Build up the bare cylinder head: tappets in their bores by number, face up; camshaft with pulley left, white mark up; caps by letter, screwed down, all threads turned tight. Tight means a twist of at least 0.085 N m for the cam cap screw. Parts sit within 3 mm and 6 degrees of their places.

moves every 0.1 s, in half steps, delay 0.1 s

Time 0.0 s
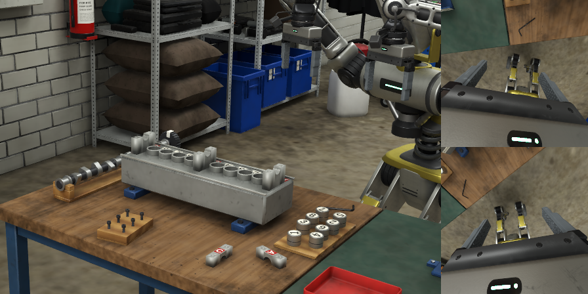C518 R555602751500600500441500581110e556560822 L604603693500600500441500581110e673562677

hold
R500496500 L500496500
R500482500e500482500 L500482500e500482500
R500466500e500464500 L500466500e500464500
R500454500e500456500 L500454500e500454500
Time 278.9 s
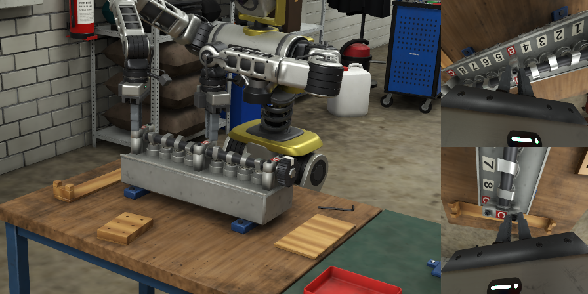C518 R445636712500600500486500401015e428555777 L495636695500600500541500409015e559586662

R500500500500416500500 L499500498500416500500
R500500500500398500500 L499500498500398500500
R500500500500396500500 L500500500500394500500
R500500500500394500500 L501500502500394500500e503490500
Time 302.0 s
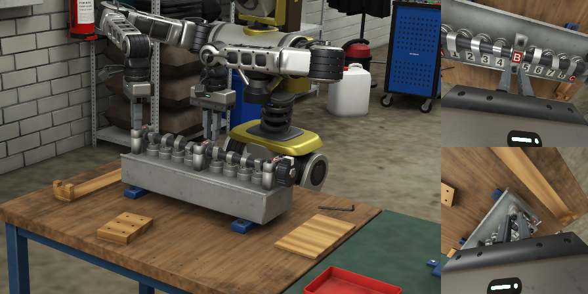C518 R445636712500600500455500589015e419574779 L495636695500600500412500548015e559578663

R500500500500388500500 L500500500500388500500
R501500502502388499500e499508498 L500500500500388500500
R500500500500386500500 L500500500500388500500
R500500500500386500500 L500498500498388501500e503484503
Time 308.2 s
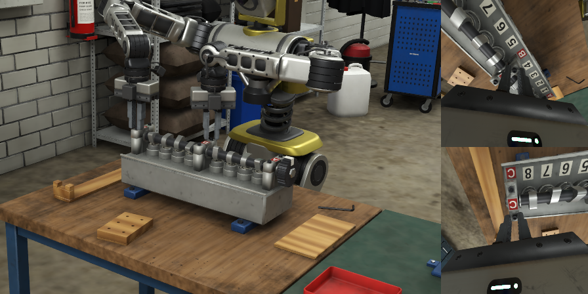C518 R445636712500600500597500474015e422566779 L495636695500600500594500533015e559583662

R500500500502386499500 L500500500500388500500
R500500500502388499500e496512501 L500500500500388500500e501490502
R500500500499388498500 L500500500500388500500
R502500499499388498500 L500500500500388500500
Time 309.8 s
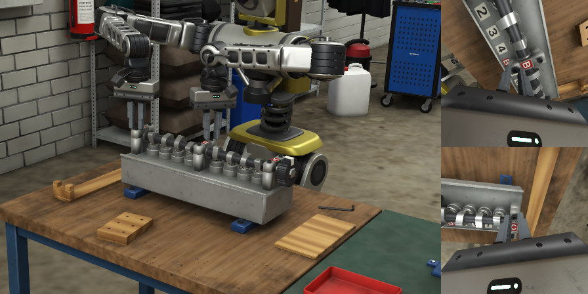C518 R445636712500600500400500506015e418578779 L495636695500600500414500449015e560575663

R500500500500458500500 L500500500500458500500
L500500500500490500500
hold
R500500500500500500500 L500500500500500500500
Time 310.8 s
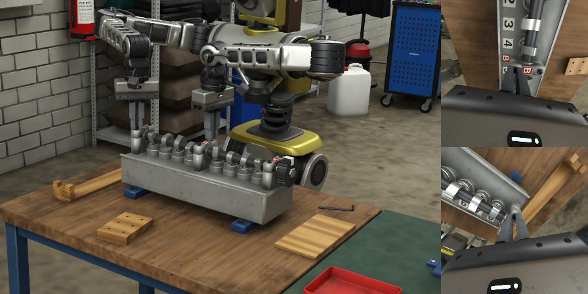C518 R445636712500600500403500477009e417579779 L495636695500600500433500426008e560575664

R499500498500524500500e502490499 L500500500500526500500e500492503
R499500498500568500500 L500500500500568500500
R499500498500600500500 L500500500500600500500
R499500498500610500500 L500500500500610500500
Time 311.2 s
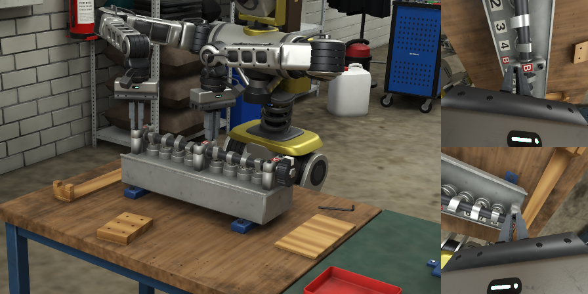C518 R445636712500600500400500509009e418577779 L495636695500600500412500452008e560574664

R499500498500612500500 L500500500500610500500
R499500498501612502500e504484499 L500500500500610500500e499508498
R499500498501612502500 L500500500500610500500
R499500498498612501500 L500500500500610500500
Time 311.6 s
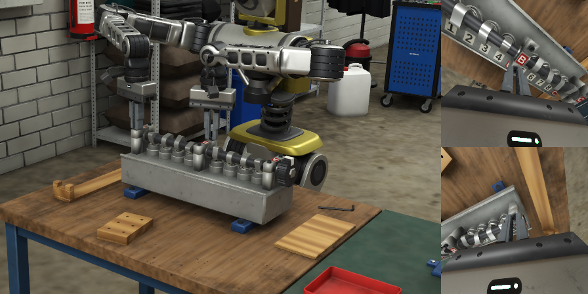C518 R445636712501600501438500579009e418576779 L495636695500600500405500531008e560577663

R499500498498612501500 L500500500500612500500
R499500498500612500500e506482500 L500500500500612500500e500504500
R499500498500612500500 L500500500500610500500
R499500498501612502500 L500500500500610500500
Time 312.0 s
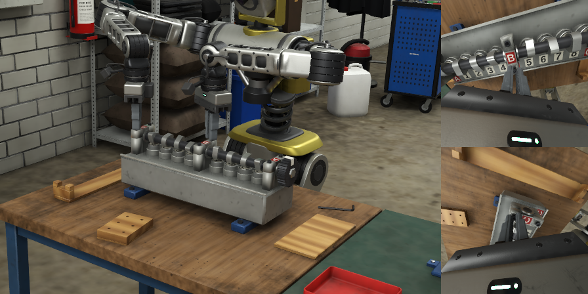C518 R445636712501600500516500599009e419573779 L495636695500600500459500591008e560579663

R499500498501612502500 L500500500500610500500
R499500498501612502500 L500500500500612500500e497506500
R499500498500612500500 L500500500500612500500
R499500498498612501500e507480499 L500500500500610500500
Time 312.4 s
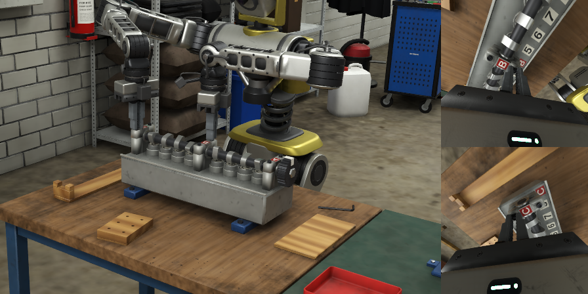C518 R445636712500600500583500556009e420570779 L495636695500600500539500592008e560581662

R499498498498612501500 L500500500500610500500
R499498498500612500500 L500500500500612500500e502502499
R497498500500612500500 L500498500500612500500
R498498501501612502500 L500498500498612501500
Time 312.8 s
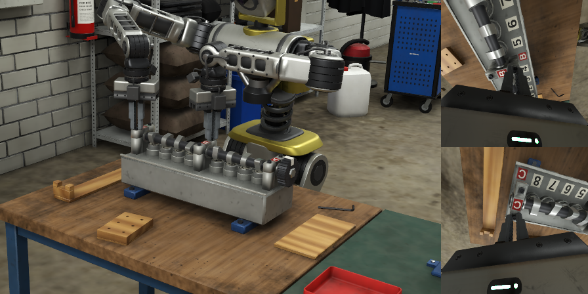C518 R445636712500600500594500467009e422565779 L495636695500600501597500525008e559583662

R498500501501610502500e513476497 L500500500498612501500
R500500500500610500500 L500500500500612500500
R500500500500612500500 L500500500500612500500e502506499
R500500500501614502500 L500500500500612500500
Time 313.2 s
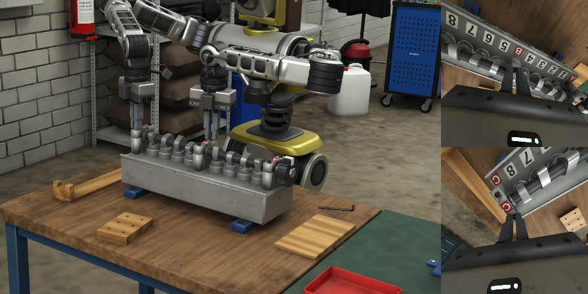C518 R445636712500600500550500413008e423562778 L495636695500600500589500455008e559585662

R500500500500596500500 L500500500500596500500
R500500500500566500500 L500500500500568500500
R500500500500546500500 L500500500500546500500
R500500500500538500500 L500500500500538500500e498494501
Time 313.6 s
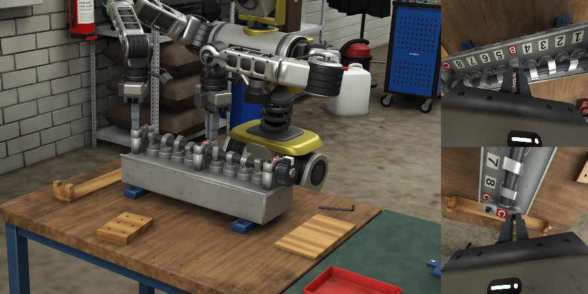C518 R445636712500600500490500400008e425558778 L495636695500600500547500412008e559586662

R500500500500536500500 L500500500500538500500
R500500500501536502500 L500500500500538500500
R500500500500530500500 L500500500500530500500
hold
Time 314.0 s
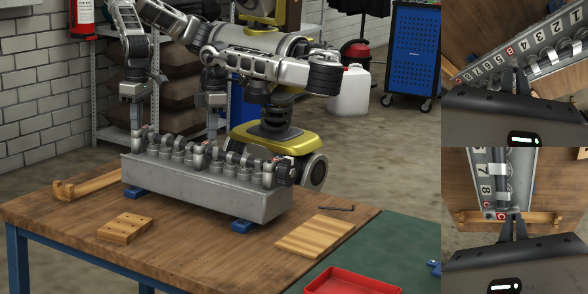C518 R445636712500600500464500407008e427557778 L495636695500600500522500402008e559586662

hold
L500500500500500500500
hold
R500500500500504500500 L500500500500512500500
R500500500500508500500 L500500500500532500500
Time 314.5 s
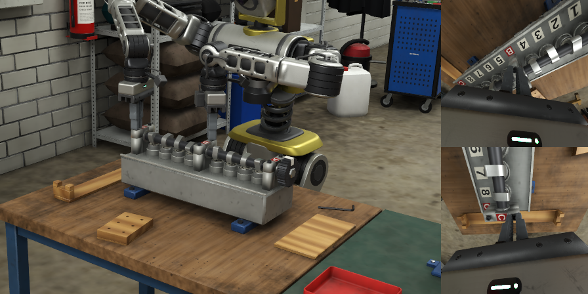C518 R445636712500600500461500408008e427557778 L495636695500600500517500401008e559586662

R500500500500510500500 L500500500500544500500
R500500500500512500500 L500500500500548500500
R500500500500512500500 L500500500500550500500
R500500500500512500500 L500500500500550500500
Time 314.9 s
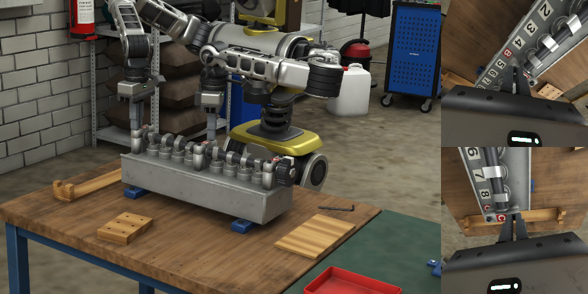C518 R445636712500600500454500411008e427556778 L495636695500600500481500402008e559587662

R500500500500510500500 L500500500500540500500
L500500500500522500500
hold
hold
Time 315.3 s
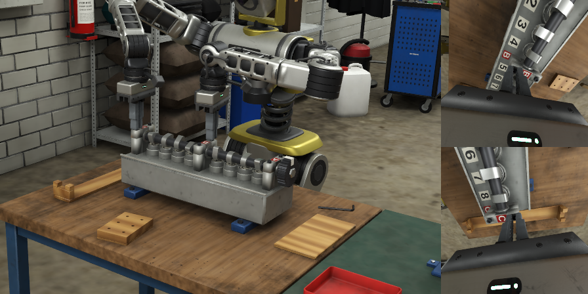C518 R445636712500600500451500413008e427556778 L495636695500600500463500407008e559588662

R500500500500502500510 L500500500500500500510
hold
hold
hold
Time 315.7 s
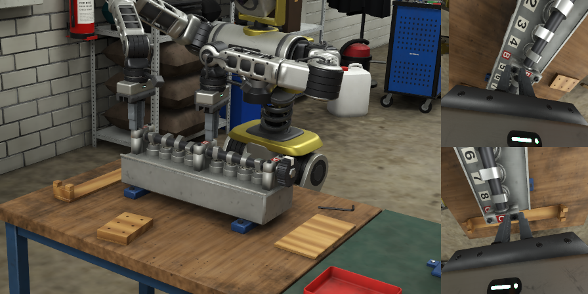C518 R445636712500600500450500414018e427556778 L495636695500600500463500407018e559588662

R500496500e506492498 L500498500
R500486500500498500500 L502486499
R500472506500494500500 L507472496500496500500e508478501
R495456525500474500500 L528460487500482500500
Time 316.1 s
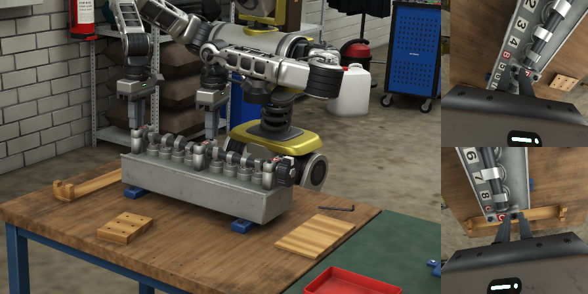C518 R445634712500600500451500413018e428554778 L495634695500600500463500407018e559587662

R492448546500452500532 L555456475500466500532
R489454562500436500500 L575466465500452500500
R488466570500426500500 L587478461500446500500
R487474574503424500500 L590484458499444498500
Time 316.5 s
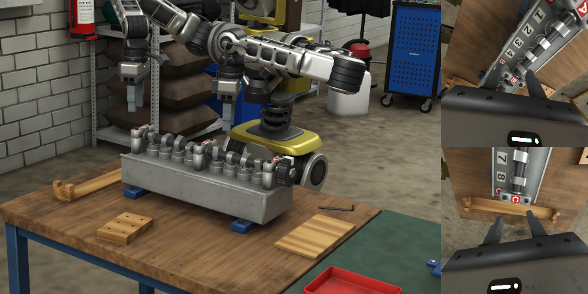C518 R443624723500600499486499401050e425552789 L508626689500600500490500400050e571583662

R487474574503424500500 L590482458500442500500
R487474571500424500500 L592484457500442500500
R489474567500426500500 L592484457502444499500
R490480553500442500500 L590484458500444497500
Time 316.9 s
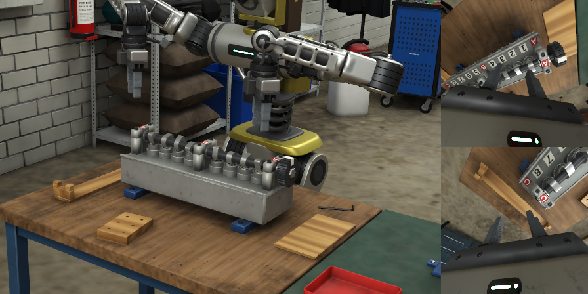C518 R440618741500600499548500412050e419556809 L530622678499600500538501407050e600585669

R493488538502460499500 L590484458499444498500
R497494518502480499500e501500517 L590484458499444498500
L590484458500444500500
R500500500501500502500 L587484458500446500500
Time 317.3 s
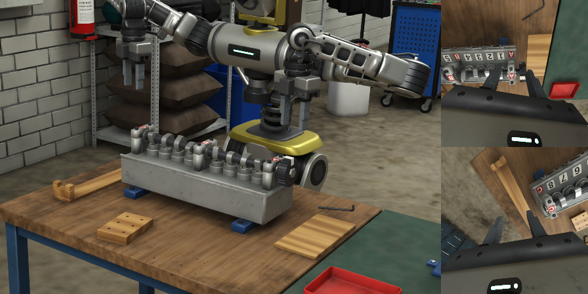C518 R439616746500600500563500423050e418557815 L547619670500600500569500428050e613588677

L581486460502450499500
L559490471500462497500
L537494482499476498500
L516496491499488498500
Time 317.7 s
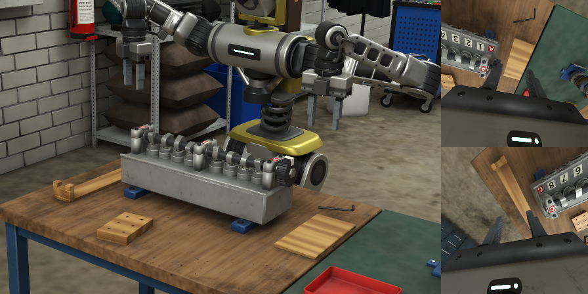C518 R439616746500600500563500423050e419557815 L563616662500600500589500455050e624590687

L506500498
hold
hold
hold
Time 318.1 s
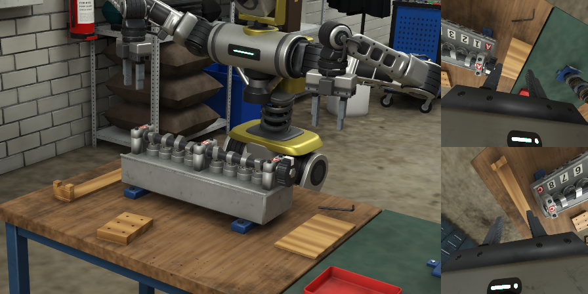C518 R439616746500600500563500423050e419557815 L564616662500600500590500457050e625590688

hold
hold
hold
hold
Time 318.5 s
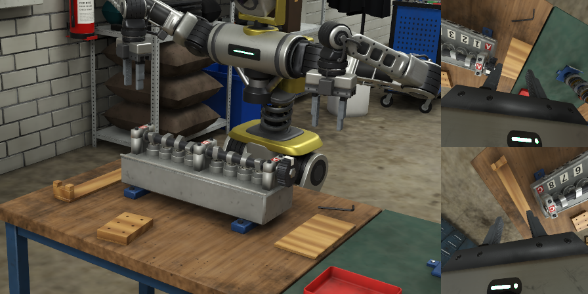C518 R439616746500600500563500423050e419557815 L564616662500600500590500457050e625590687

hold
hold
hold
hold
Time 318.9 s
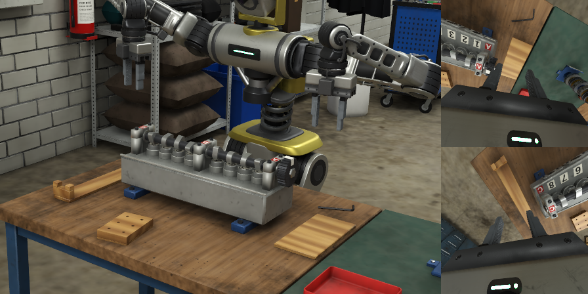C518 R439616746500600500563500423050e419557815 L564616662500600500590500457050e625590687

done
